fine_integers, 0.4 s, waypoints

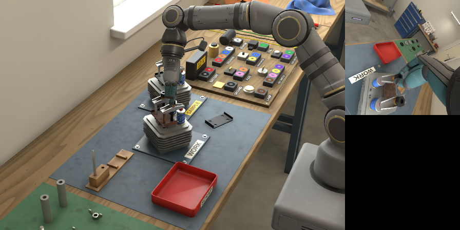R 521 25 158, 1 0 -100, -27 96 0, 5, tips 13 27 104, 14 51 105, 5 38 53. Base. Camera 9 1082 887, 36 -75 -55, -90 -44 2
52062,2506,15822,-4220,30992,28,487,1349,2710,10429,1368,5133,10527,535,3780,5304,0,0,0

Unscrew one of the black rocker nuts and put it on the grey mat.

51999,2509,15860,-8769,30156,28,0,1396,4273,9833,1585,3596,9939,532,3737,5329,3,-9,-3
